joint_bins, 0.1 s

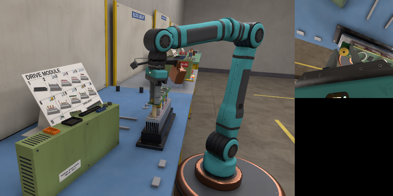R joints -44 -12 110 0 81 -167, 406 327 189, 1 0 -100, 50 -86 0, 37. Camera 297 1130 433, 16 -95 -28, -98 -18 4

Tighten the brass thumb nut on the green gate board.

128 128 128 128 128 170 53
